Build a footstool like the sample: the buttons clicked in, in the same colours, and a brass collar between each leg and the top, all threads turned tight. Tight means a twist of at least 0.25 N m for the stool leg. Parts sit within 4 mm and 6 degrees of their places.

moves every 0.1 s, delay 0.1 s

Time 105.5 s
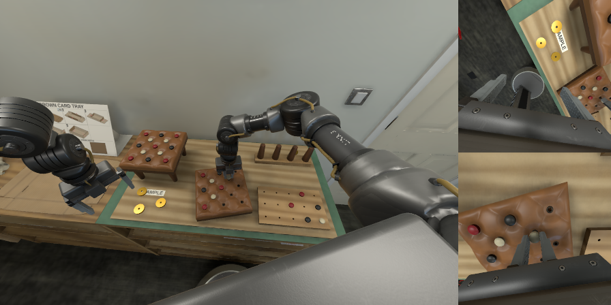C549 R503667354500600500599500512022e555568344 L411619304500600500571500570110e366526270 E484549

R500506500
R500505500
R500506500
R500505500
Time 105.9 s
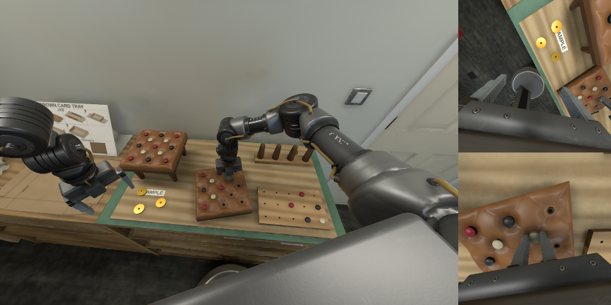C549 R503669354500600500599500512022e554570344 L411619304500600500571500570110e366526270 E484549

R500506500
R500505500
R500505500
R500507500
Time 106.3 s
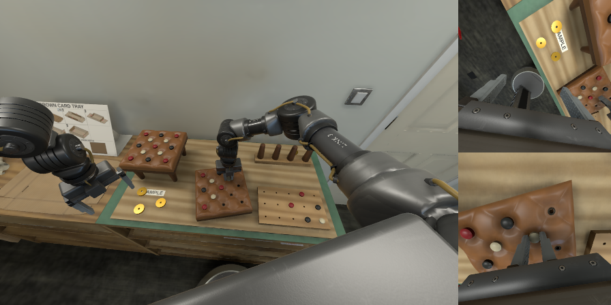C549 R503671354500600500599500512022e554571344 L411619304500600500571500570110e366526271 E484549

R500509500
R500510500
R500513500
R500501502
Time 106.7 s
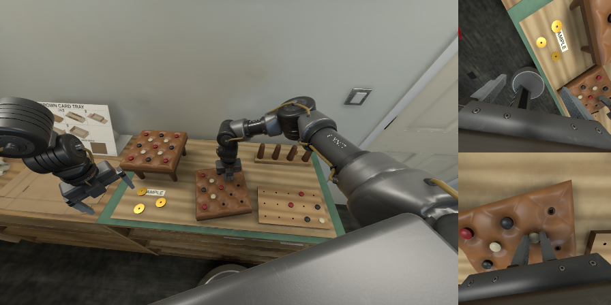C549 R503671355500600501599500512022e553571344 L411619304500600500571500570110e366527271 E484549

R500500501
hold
hold
hold
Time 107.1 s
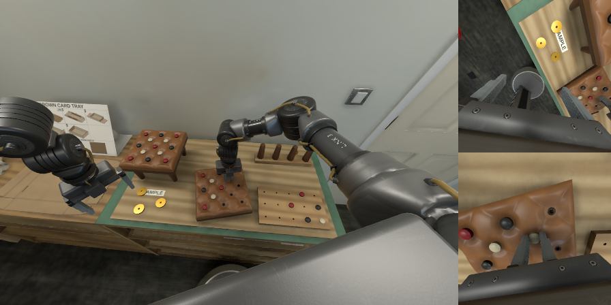C549 R503671354500600500599500512022e554571343 L411619304500600500571500570110e366526270 E484549

hold
R500500500500500500510
hold
hold
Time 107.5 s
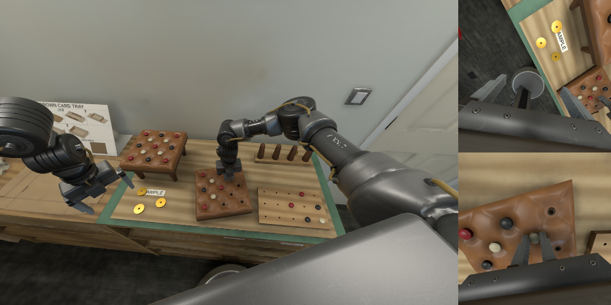C549 R503671354500600500599500512022e554571343 L411619304500600500571500570110e366526270 E484549

hold
R500501499
R505492497
R512481494
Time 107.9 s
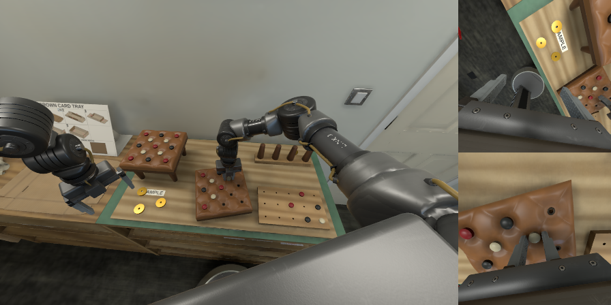C549 R503671354500600500599500512031e555570344 L411619304500600500571500570110e366526270 E484549

R527481489
R543491481
R554501477
R557504476
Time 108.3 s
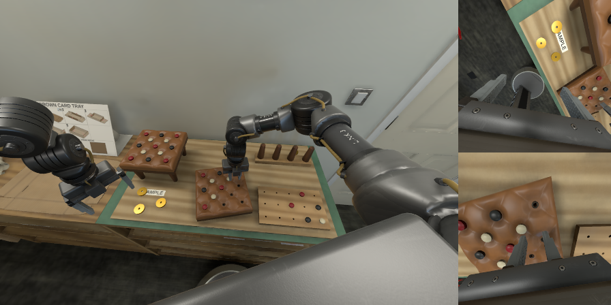C549 R515665349500600501599500512032e571567344 L412619304500600500571500570110e367526270 E484549

R556504476
R555503476e554499489
R554503476e552496487
R555503475
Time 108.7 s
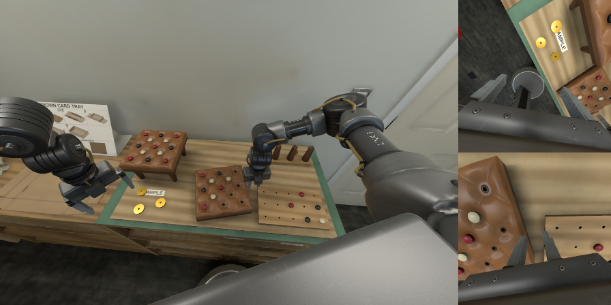C549 R537667339500600500599500512032e593567340 L411619304500600500571500570110e366527270 E484549

R555504476
R556504476
R553504478
R548502480
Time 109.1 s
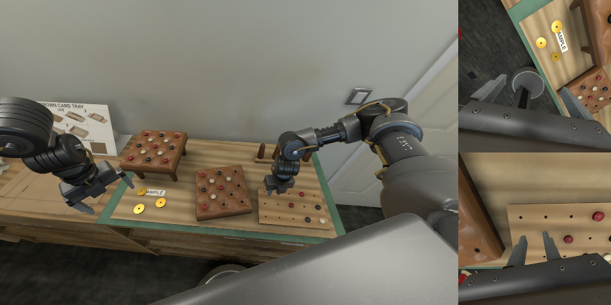C549 R559668330500600500599500512032e614567330 L411619304500600500571500570110e366526270 E484549

R537502484
R528501487
R517501492
R508500497
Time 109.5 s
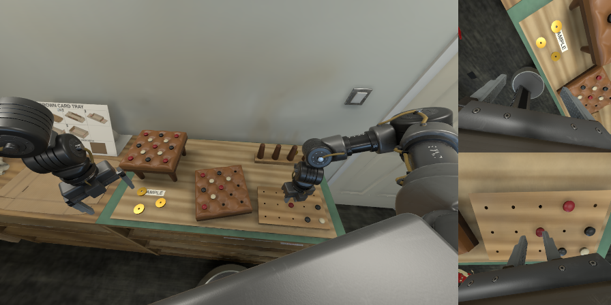C549 R574669324500600500599500512032e626566322 L411619304500600500571500570110e366526270 E484549

R502500499
hold
R500500500
hold
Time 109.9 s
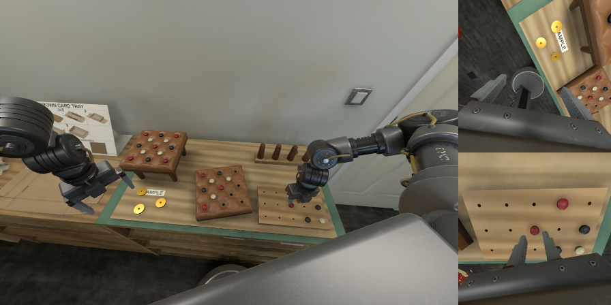C549 R575669323500600500599500512032e626566321 L411619304500600500571500570110e366526270 E484549

hold
R500507500
R500514500
R500518500
R500516500
R500513499e496505502
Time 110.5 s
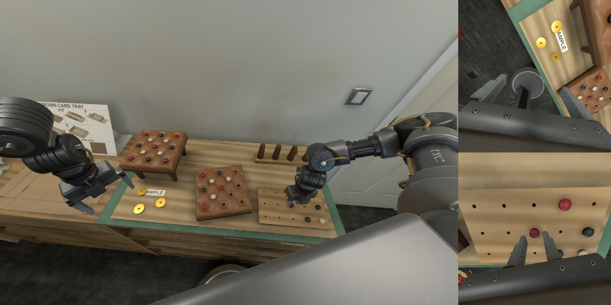C549 R575674323500600500599500512032e625570321 L411619304500600500571500570110e366526270 E484549

R500509500
R500505500
hold
hold
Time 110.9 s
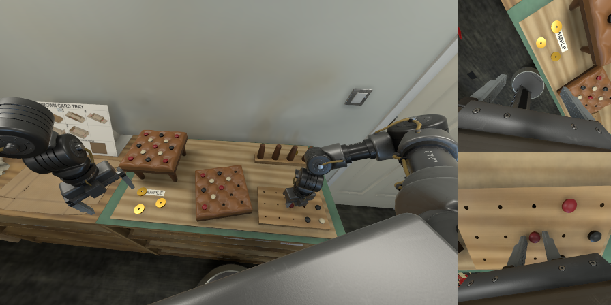C549 R575678323500600500599500512032e624571322 L411619304500600500571500570110e366527270 E484549

R500500500500500501468
hold
hold
hold
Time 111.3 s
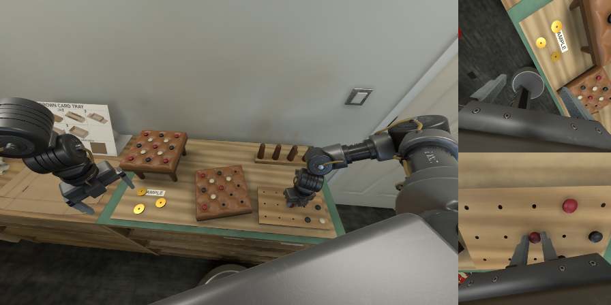C549 R575678323499600500599501512022e625571322 L411619304500600500571500570110e366527270 E484549

hold
hold
R499485501
R494472504
R480472513
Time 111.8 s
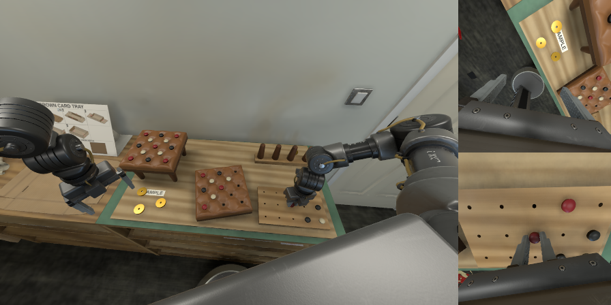C549 R574673324499600500599501512022e625568322 L411619304500600500571500570110e366527270 E484549

R465483522
R456491530
R453493533
R454494532e453494527
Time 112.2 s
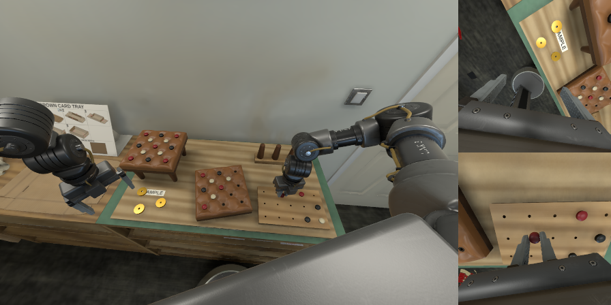C549 R559667334499600500599501512022e611566332 L411619304500600500571500570110e366527270 E484549

R455493530e453493524
R455492530e454495520
R455492530
R454493531
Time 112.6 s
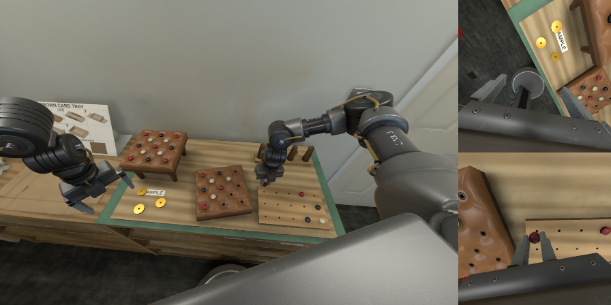C549 R538664348500600500599500512022e593564341 L411619304500600500571500570110e366527271 E484549

R455494531
R454493531
R456493530
R459494527
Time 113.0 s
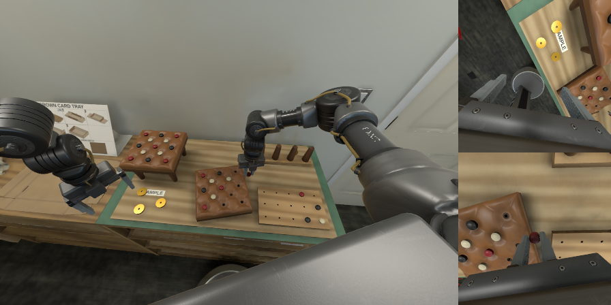C549 R523662359500600500599500512022e574564344 L411619304500600500571500570110e366527270 E484549

R464496524
R475504517
R487511510
R496511503
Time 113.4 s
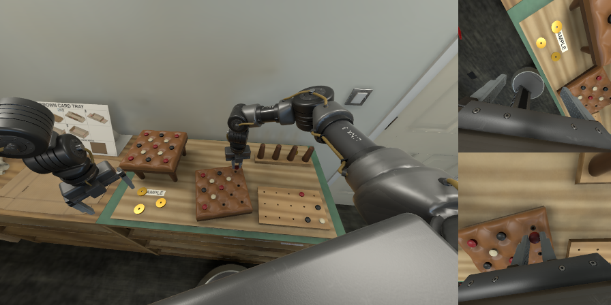C549 R512663366500600500599500512022e562565345 L412619304500600500571500570110e367527270 E484549

R500506501
hold
hold
hold
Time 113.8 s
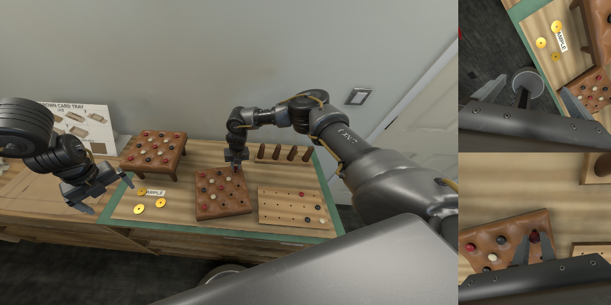C549 R512665366499600500599501512022e561566345 L411619304500600500571500570110e366527270 E484549

hold
R500502499
R500504499
R501506499
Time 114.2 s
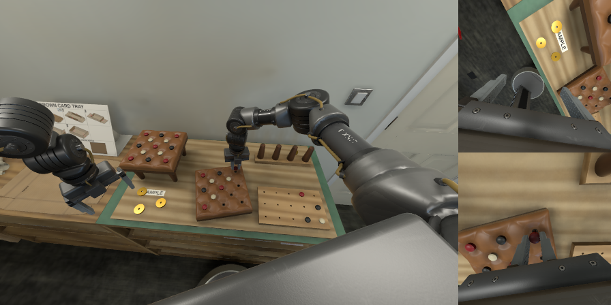C549 R512666366500600500599500512022e561567344 L411619304500600500571500570110e366527270 E484549

R500506500
R500506500
R500505500
R500505500
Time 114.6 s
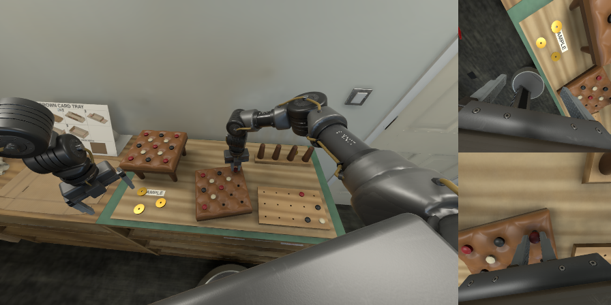C549 R512668366499600500599501512022e560568344 L411619304500600500571500570110e366527270 E484549

R500505500
R501506500
R501506500
R500506500
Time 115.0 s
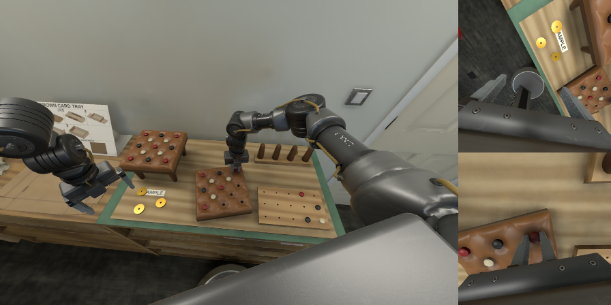C549 R512670366499600500599501512022e560570344 L411619304500600500571500570110e366527270 E484549

R500505499
R500505499
R500506499
R500508500
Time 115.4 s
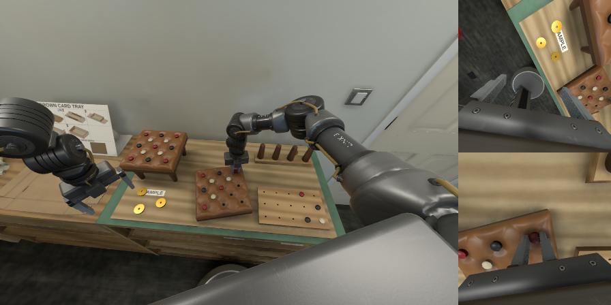C549 R512671367499600501599501512022e559571344 L411619304500600500571500570110e366527271 E484549

R500510499
R500512499
R500514499
R500501501
